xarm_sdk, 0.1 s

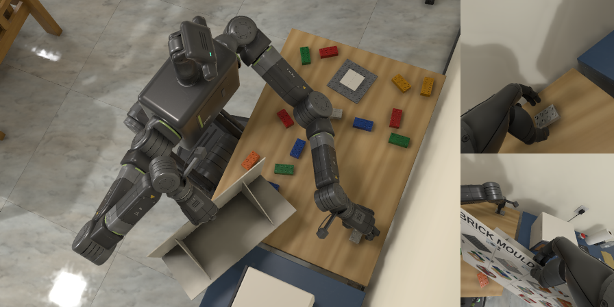R 305 -275 341, -14 9 -99, 97 -17 -15, 0, tips 14 38 124, 22 50 124, 6 49 124, -10 43 56, -22 41 51. L 654 -39 50, 0 0 -100, -98 -19 0, 54, tips 15 -12 124, 24 -81 125, 6 -82 126, -10 -40 66, -21 -40 60. Base. Camera 752 -407 1801, -31 19 -93, 79 59 -15
right.set_servo_cartesian([304.8, -275.4, 340.9, -171.2, -3.9, 79.4])
right.set_gripper_position(0)
right.move_thumb(14.0, 37.7, 123.9)
right.move_index(22.1, 50.2, 124.1)
right.move_middle(5.6, 48.9, 124.4)
right.move_ring(-10.1, 43.2, 56.0)
right.move_little(-21.8, 41.5, 51.3)
left.set_servo_cartesian([653.7, -38.9, 50.2, 179.8, 0.2, -79.3])
left.set_gripper_position(480)
left.move_thumb(14.6, -12.2, 124.4)
left.move_index(23.8, -81.0, 125.3)
left.move_middle(6.3, -81.7, 125.7)
left.move_ring(-9.7, -39.8, 66.2)
left.move_little(-21.4, -39.5, 59.7)
base.move(0.0, 0.0, 0.0)

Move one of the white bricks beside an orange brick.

right.set_servo_cartesian([304.7, -275.1, 341.8, -171.2, -3.8, 79.4])
right.move_thumb(13.0, 66.7, 109.9)
right.move_index(19.3, 35.3, 116.6)
right.move_middle(4.5, 32.0, 112.7)
right.move_ring(-10.3, 43.1, 55.7)
right.move_little(-21.3, 41.0, 52.0)
left.set_servo_cartesian([653.4, -38.8, 50.1, 179.7, 0.1, -79.4])
left.set_gripper_position(479)
left.move_thumb(14.7, -12.3, 124.5)
left.move_index(23.7, -81.2, 125.4)
left.move_ring(-9.7, -39.8, 66.1)
left.move_little(-20.8, -39.6, 59.0)
base.move(0.0, 0.1, 0.0)
